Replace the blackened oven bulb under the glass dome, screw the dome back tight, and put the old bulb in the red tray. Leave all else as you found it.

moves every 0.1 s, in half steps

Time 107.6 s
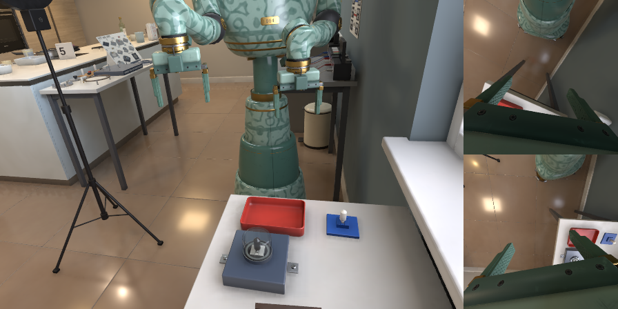C528 R464560439499600500600501504110e482521507 L543582464500600499600500504110e579528527

hold
Le509500495
Le524498486
Le530496480
hold
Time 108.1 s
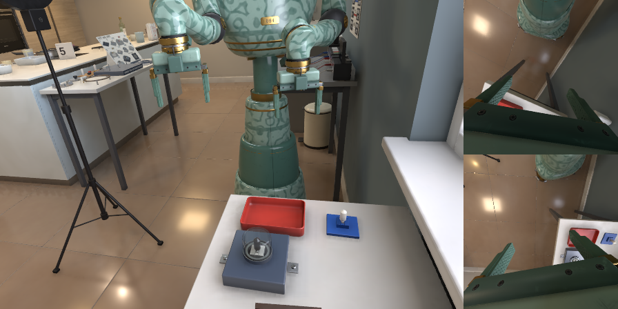C528 R464560439499600500600501504110e482521507 L543583464500600499600500504110e583527525

hold
hold
hold
R500498500e479506504
Re461510507
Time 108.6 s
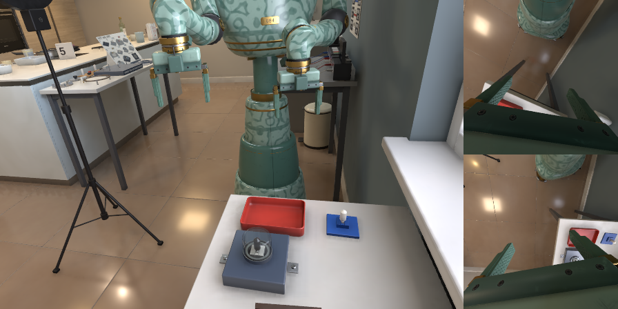C528 R464560439499600500600501504110e481521507 L543583464500600499600500504110e584527524

Re465508507
R499500503
hold
hold
hold
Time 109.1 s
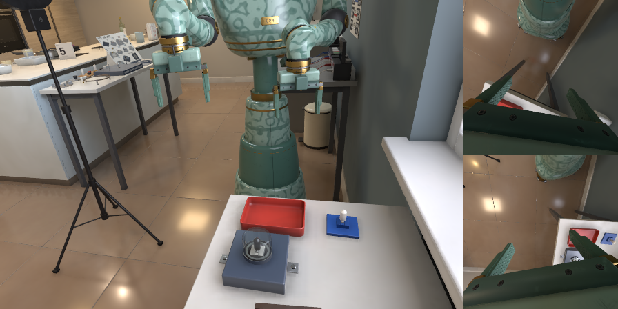C528 R464560439499600500600501504110e476522508 L543583464500600499600500504110e584527524

hold
hold
B503498500
B507496500
B510494500
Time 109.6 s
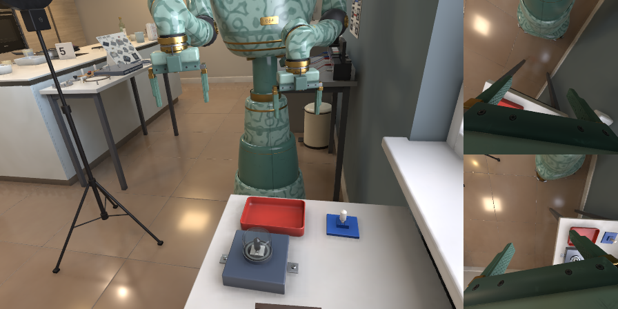C528 R463560437499600500600501504110e475522507 L542582462500600499600500504110e583527523

L499500498 B514491500
B518489500
B521487500
B525485500
B527483500
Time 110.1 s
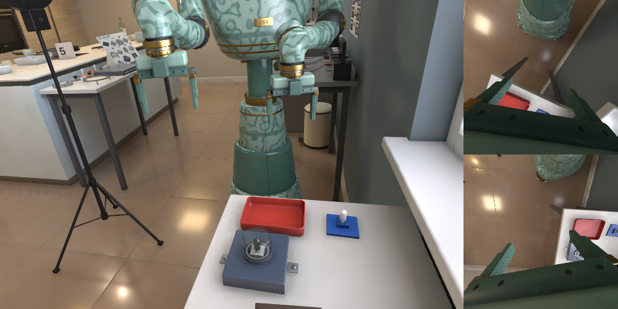C528 R456560426499600500600501504110e470522496 L536582451500600499600500504110e577527512

B529482500
B530481500
B531481500
B531481500
B531481500
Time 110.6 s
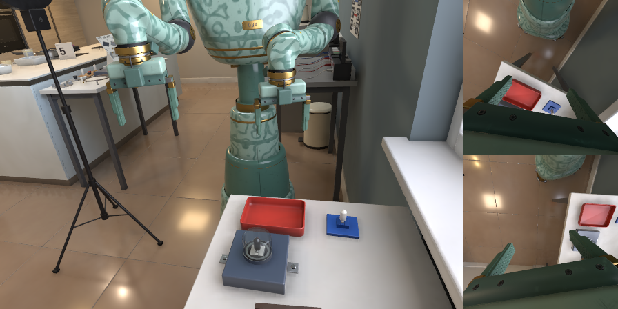C528 R447560409499600500600501504110e460522480 L526583434500600499600500504110e568527496

B530481500
B529482500
B527484500
B524485500
B522487500
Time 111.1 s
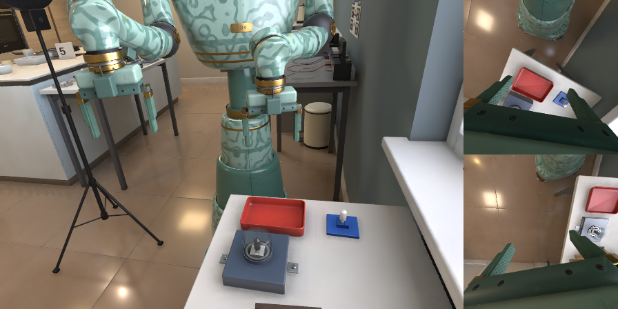C528 R439560395499600500600501504110e452522464 L518583420500600499600500504110e559527480

B518489500
B514491500
B511493500
B507496500
hold
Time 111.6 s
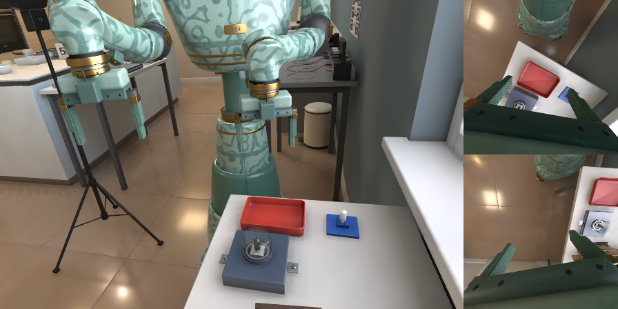C528 R435560388499600500600501504110e448522457 L514583412500600499600500504110e555527473

hold
hold
hold
hold
R527494491500494500475 L515488486500504500460
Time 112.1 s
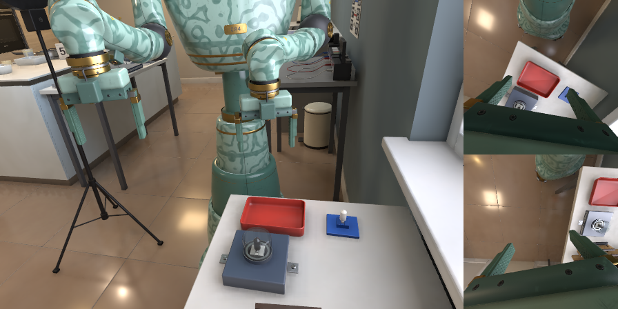C528 R435560388499600500600501505110e448522457 L514582412500600499600500503110e555527473

R557488484500486500500 L535472471500506500460
R582482476500480500500 L553460455500508500460
R597480471500476500500e537480476 L563452443500510500465
R603478468500474500500e526478471 L566450440500512500500
R603478468499474498500e520476469 L567450441502514499500
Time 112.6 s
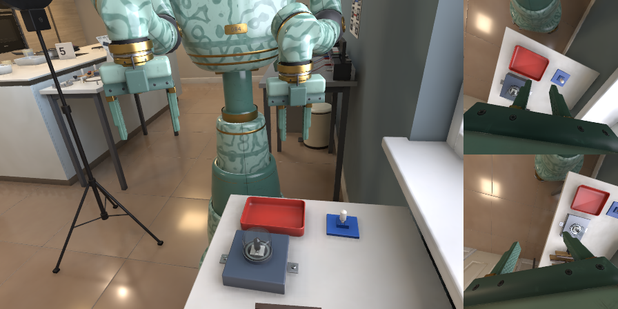C528 R457556381499600501597501523085e456518451 L528572400500600499600500495036e561525466

R604478470499474498500e528470468 L565448442502514499500
R605478469499472498500e530464462 L567448441500512500500
R607478468499472498500e526460458 L568448440500512500500
R605478469499474498500e522454455 L567448441500512500500
R602478471499474498500e531444455 L565450442500512500500
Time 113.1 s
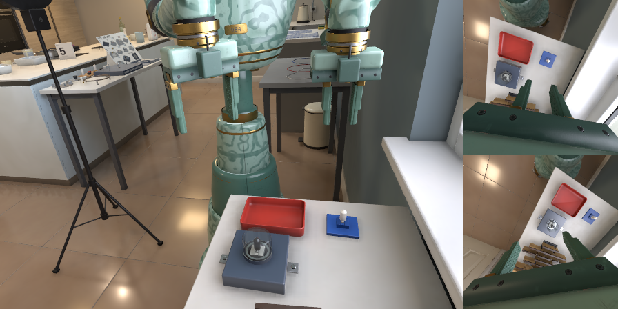C528 R488550372499600501587501548085e463508440 L548557383500600500598500482036e568517453

R597478471499476498500e536434457 L561452444500512500500
R582482476498480496500e535438464 L550460457500508500500
R559488483498486496500e531452477 L535472471500506500500
R529492492499492498500 L517484485
R510496497499498498500 L504494495
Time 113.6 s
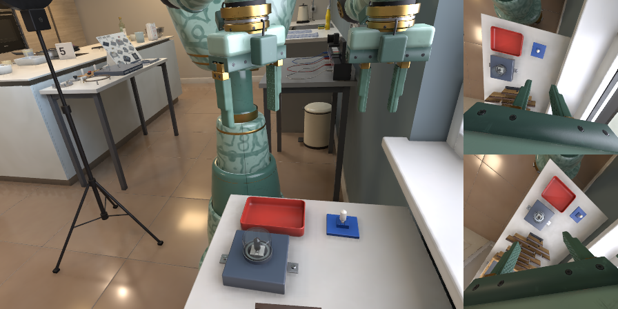C528 R503547367499600500580500560085e471493432 L558549374500600500597501476036e573510444

hold
hold
hold
R499506503e498510501 L501506502e502506499
R499516503e498520501 L500516500e502516499
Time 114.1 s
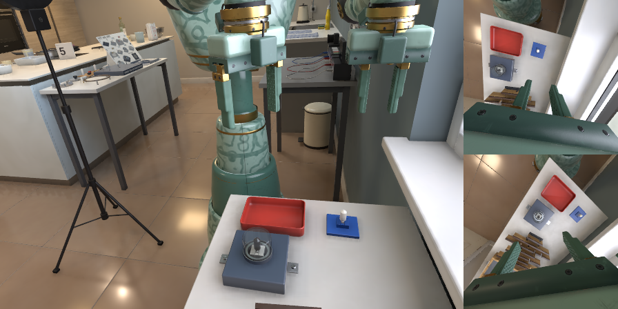C528 R504548367500600500580500560085e471494432 L558550375500600500597500476036e573510444

R498526501e500530500 L498526501e502528499
R500536500e500538500 L498534501e502538499
R500546500e500544500 L500546500e502544499
R500550500e502546499 L500552500e502546499
R500548500e502546499 L501548502e502544499
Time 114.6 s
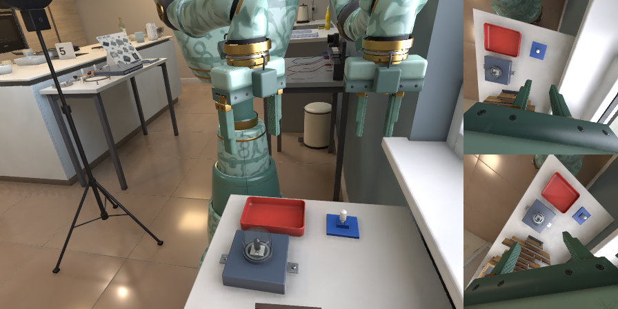C528 R504559367500600500580500560085e472504432 L558562374500600500597500476036e573520444

R500542500e500546500 L501542502e502544499
R500540500e499546498 L500540500e502544499
R498538501e499546498 L500538500e501544497
R499540503e499548498 L500538500e501544497
R500542500e499548498 L499542503e502544499
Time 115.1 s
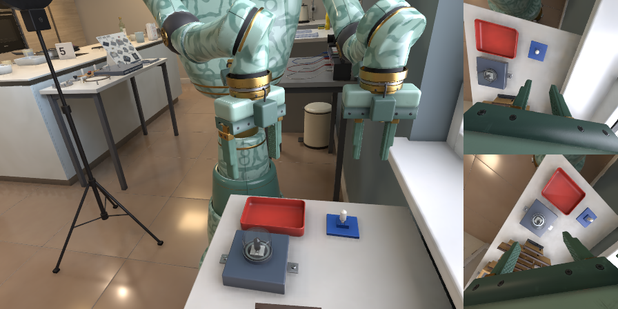C528 R503570367500600500580500560085e471517432 L558572374500600500597500476036e574532444

R500540500e499546498 L499540503e504544498
R499540503e499546498 L500540500e503542496
R499538503e499546498 L500536500e503540496
R500536500e498546496 L500536500e503542496
R500536500e498546496 L500536500e503544496
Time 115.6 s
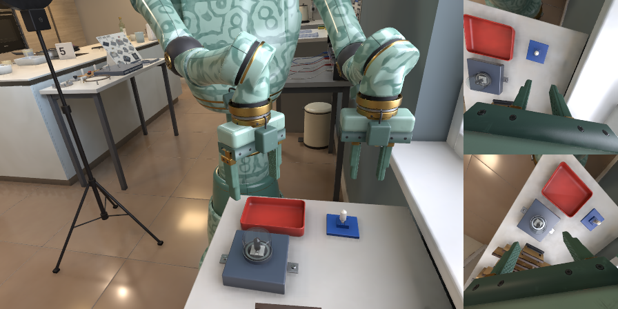C528 R503580367500600500580500560085e471530432 L558583374500600500597500476036e574544444

R500540500e499548498 L500540500e503544496
R501538502e499548498 L499538503e505544497
R501536502e498548496 L499538503e507542496
R498536501e498548496 L500538500e506542495
R498538501e498548496 L500538500e508542494
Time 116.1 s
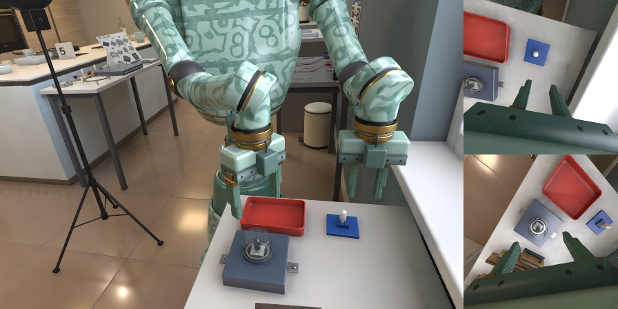C528 R503592367500600500580500560085e470543431 L558595374500600500597500476036e576555443

R500534500e495548496 L500534500e512540494
R501524502e494548492 L501524502e516538492
R500512500e495530494 L499512503e519520493
Le515502495
L500498500
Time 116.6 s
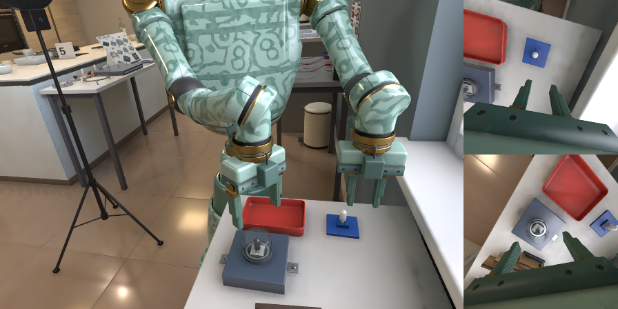C528 R504596367500600500580500560085e469552430 L558599374500600500597500476036e580562441

hold
hold
hold
R497520499
R495538494
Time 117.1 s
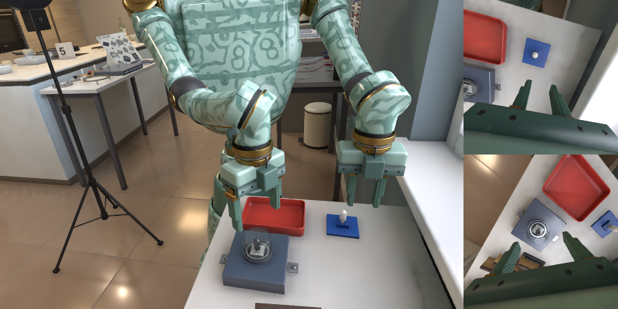C528 R503599367500600500580500560085e470552430 L558599374500600500597500476036e580562441

R493550490
R495552489
R497554495
R498552496
R500546500
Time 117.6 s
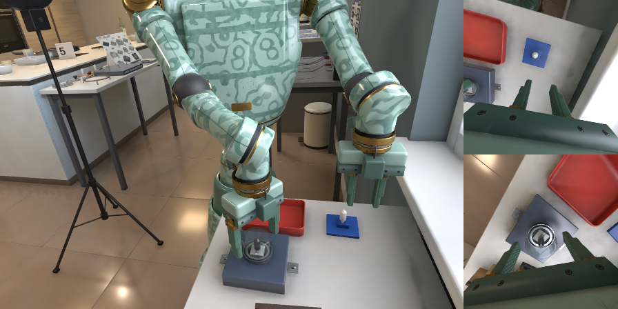C528 R502614365500600501580500560085e472550430 L558599374500600500597500476036e580562441

R500536500
R501522502
hold
hold
hold
hold
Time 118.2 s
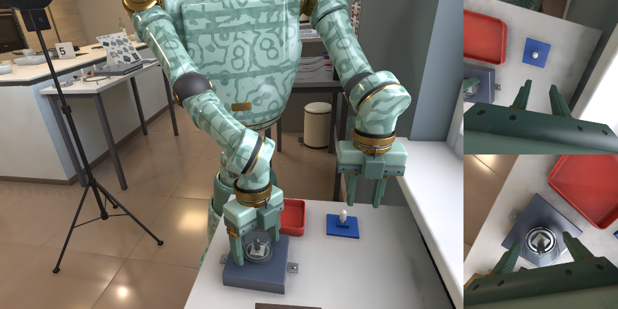C528 R502617365500600500580500560085e472550430 L558599374500600500597500476036e580562441

R498500501500500500466
hold
hold
hold
R500500500500492500500
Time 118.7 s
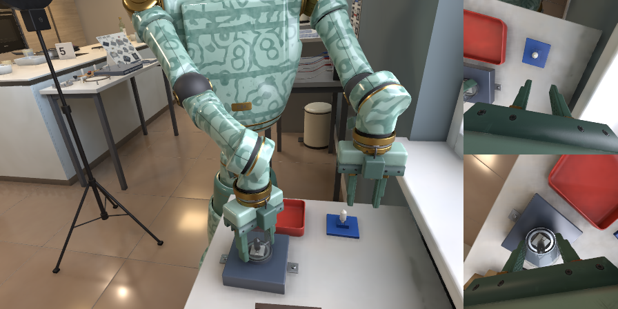C528 R502617365500600500580500560057e472550430 L558599374500600500597500476036e580562441

R500498500500450500492
R500498500499404498500e486502494
R500498500497384499500
R500498500497380499500
R500498500497382499500
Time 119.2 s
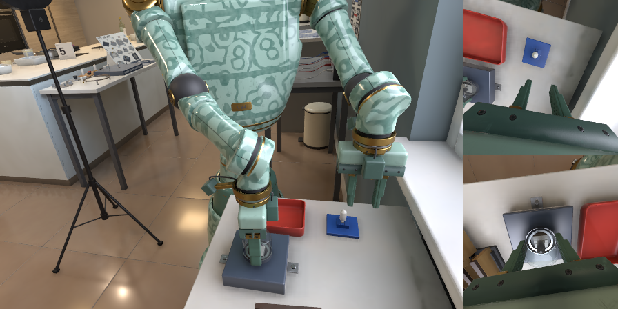C528 R502617365500600501501499600057e470550428 L558599374500600500597500476036e580562441

R501498502497380499500e483502493
R501498502497380499500
R501498502497380499500
R501498502497382499500e497510504
R499498503496382497500
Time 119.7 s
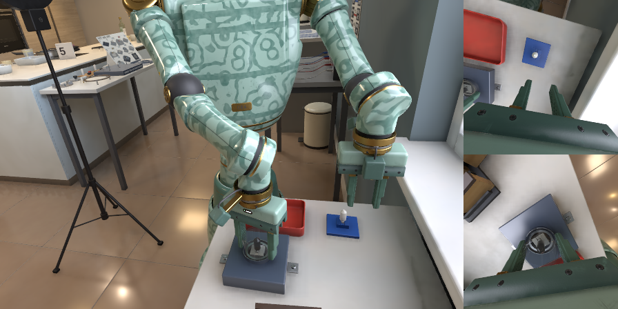C528 R502617365499600501411499545057e468549426 L558599374500600500597500476036e580562441

R500498504496382497500e497510508
R500498504496380497500
R500498504498382496500e498508505
R497498504498380496500
R497498504498382496500e496510505
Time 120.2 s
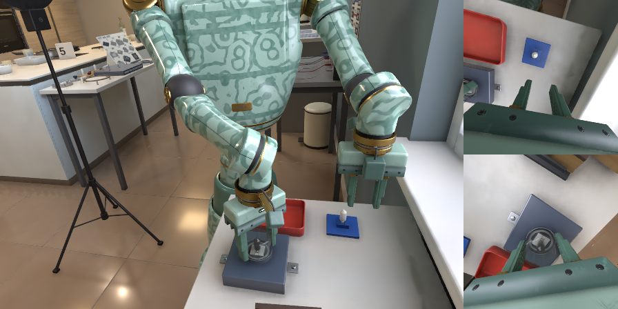C528 R502617364499600500421499439057e468549427 L558599374500600500597500476036e580562441

R497498504499382498500
R497498504499380498500
R497498504499382498500e497508504
R495498503499382498500
R495498503499380498500e499506503
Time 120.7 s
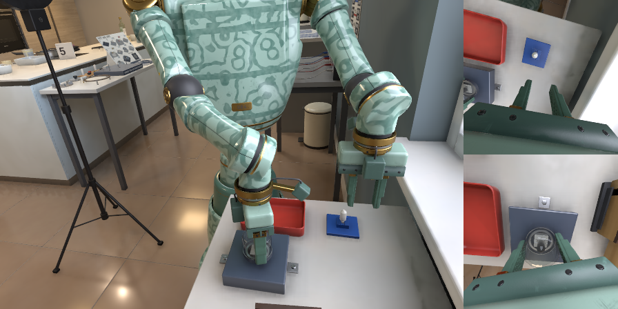C528 R503617365500600500520500402057e467550427 L558599374500600500597500476036e580562441

R495498503499380498500
R496498500499390498500e498504501
R496498500499432498500
R496498500499474498500
hold
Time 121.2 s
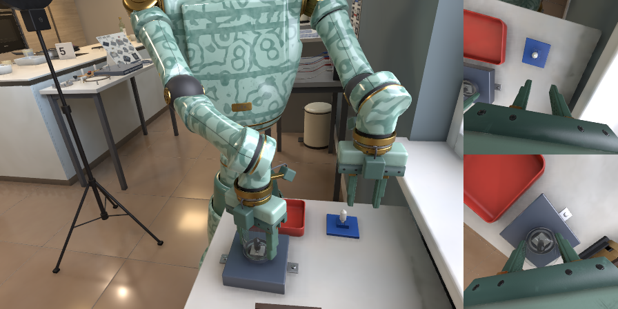C528 R502617365500600501575500434057e467550427 L558599374500600500597500476036e580562441

hold
R498498501500500500500
hold
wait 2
R500498500500500500500
hold
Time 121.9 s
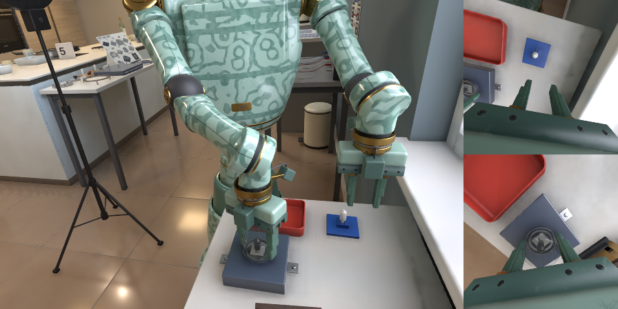C528 R502617365500600501576500435057e468550427 L558599374500600500597500476036e580562441

hold
hold
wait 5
R498498501500552500511
R497498499500602500500
R497500499500620500500
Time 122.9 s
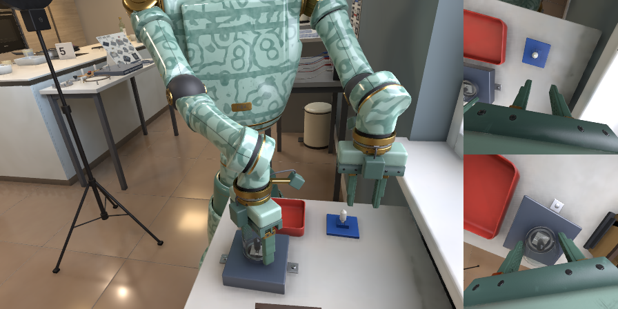C528 R502617365500600500547500412068e469550428 L558599374500600500597500476036e580562441

R498500501500620500500
R499500503500618500500
R501498502502620499500e509500504
R501500502503620501500
R498500501501618502500
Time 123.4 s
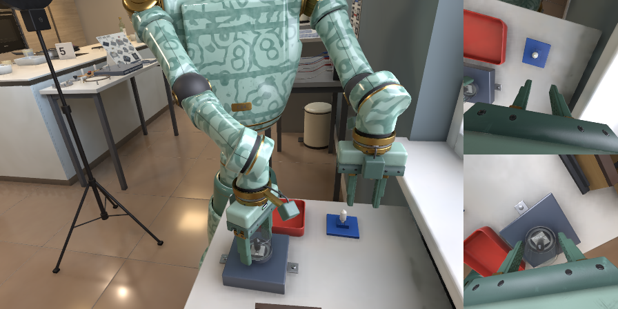C528 R502617365500600501441501419068e472550429 L558599374500600500597500476036e580562441

R500498500501618502500e502502504
R500498500500618500500
R498500501500620500500e497502499
R501500502502618499500
R498500501503620501500e498496496
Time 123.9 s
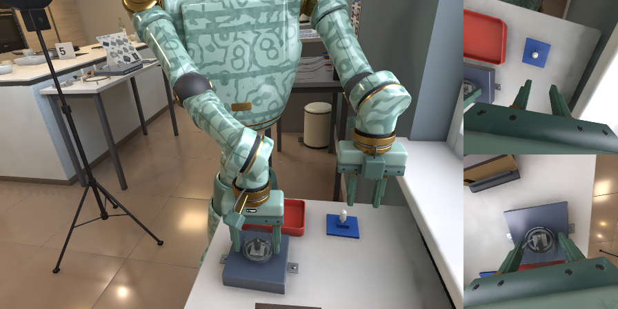C528 R502617365501600500404501528068e473550430 L558599374500600500597500476036e580562441

R501498502503620501500
R500498500501618502500e497502499
R500498500500618500500
R498500501500618500500e497500499
R501500502502620499500
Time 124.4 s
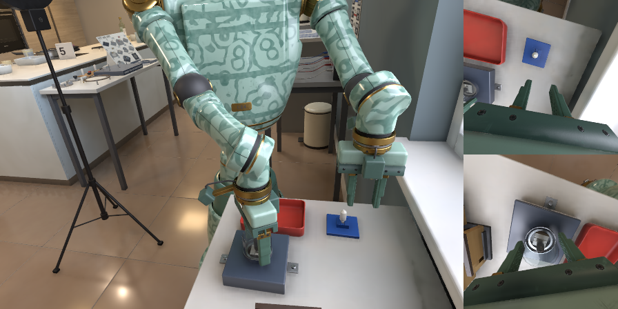C528 R502617365500600500483500599068e473550430 L558599374500600500597500476036e580562441

R498500501503620501500e498498496
R501498502503620501500
R500498500500618500500e497502499
R500498500500610500500
R498500501502568499500
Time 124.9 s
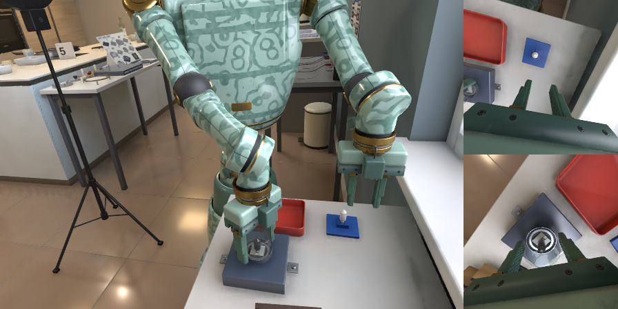C528 R502617365500600500572500569068e473550430 L558599374500600500597500476036e580562441

R501500502502526499500
hold
hold
hold
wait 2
R499498503
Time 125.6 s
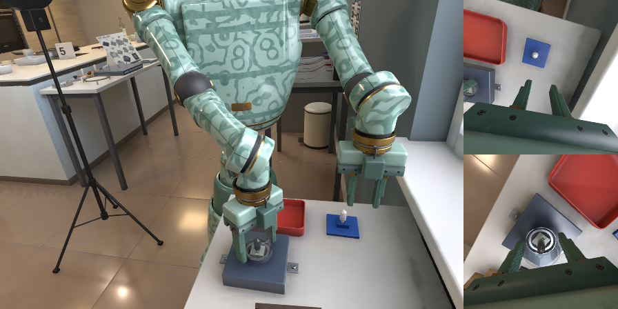C528 R502617365500600500580500560068e473549430 L558599374500600500597500476036e580562441

hold
hold
hold
R500498500500500500483
hold
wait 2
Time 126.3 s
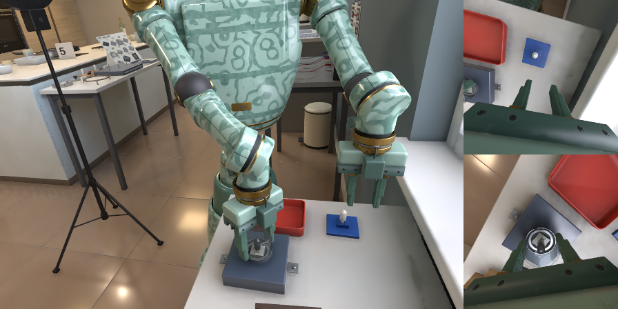C528 R502617365500600500580500560058e473550430 L558599374500600500597500476036e580562441

R500498500498474501492
R500498500497426499500
R500498500497392499500e486506494
R500498500497382499500
R500498500497382499500
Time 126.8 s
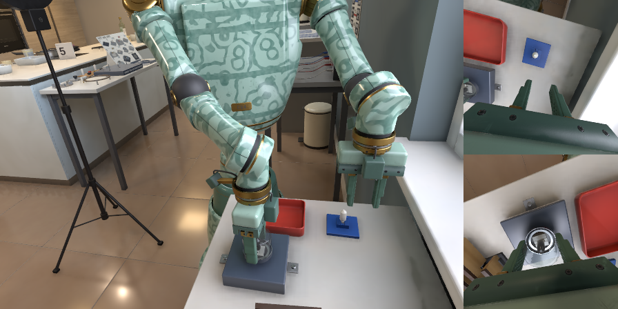C528 R502616365500600500533499594058e471550429 L558599374500600500597500476036e580562441

R501498502497382499500
R501498502497380499500e484506495
R501496502497380499500
R502496504497382499500
R500496504496382497500
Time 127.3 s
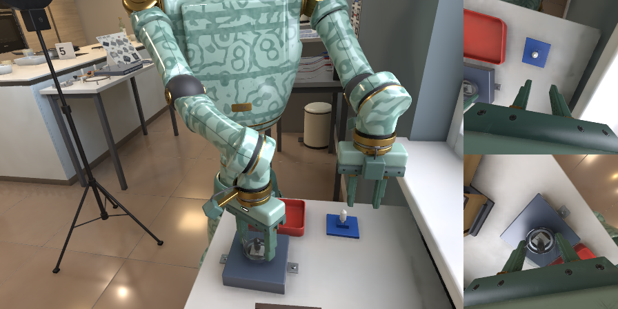C528 R502616365499600501423499563057e468550427 L558599374500600500597500476036e580562441

R500496504496380497500
R500496504496382497500e496508505
R500496504498382496500
R498496505498382496500e496508505
R498496505498380496500
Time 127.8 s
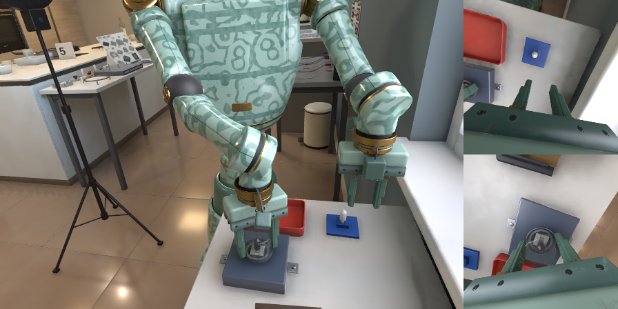C528 R502616364499600500409499458057e467549427 L558599374500600500597500476036e580562441

R498496505499380498500e496510505
R496496505499380498500
R496496505499382498500e498506505
R496496505499382498500
R495496503499382498500e497504504
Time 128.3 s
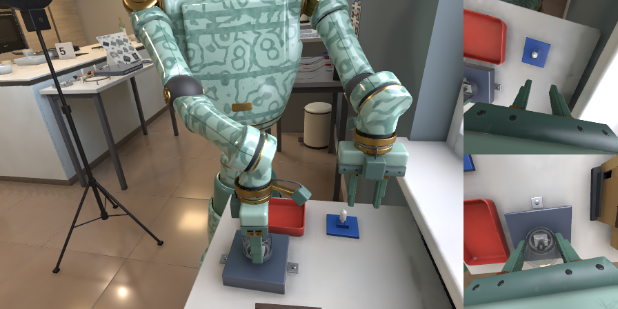C528 R503616365500600500498500400057e467550427 L558599374500600500597500476036e580562441

R495496503499382498500
R495496503499382498500e494504501
R494486501499408498500
R496470500498454501500
R496454502 L486500498
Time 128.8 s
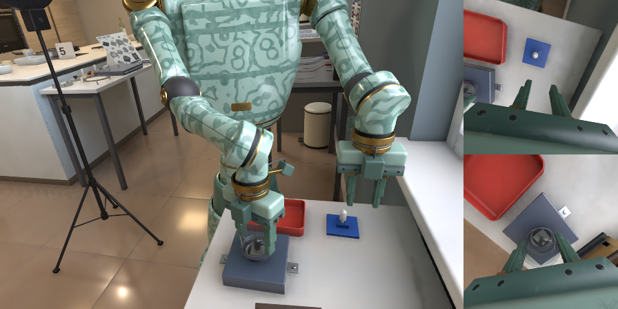C528 R502613365500600500575500434057e465551427 L558599374500600500597500476036e580562441

R495442503500502500500 L461500495
R467448501502506499500 L432502490
R428466503502512499500 L410504486
R399486504502516499500e430538513 L396502481499500498500
R388496505502518499500 L394502482
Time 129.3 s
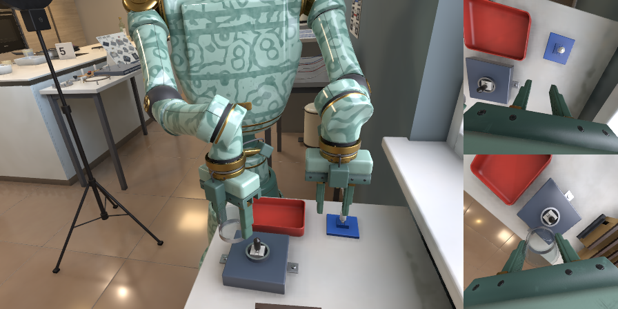C528 R489603366501600500570499429057e453557428 L539600371500600500597500476036e568560436

R386500506501520502500 L395504484
R385500507501520502500 L394504482
R384500505501520502500 L394502482
R384500505500520500500 L396502481
R399498504500518500500 L414508485
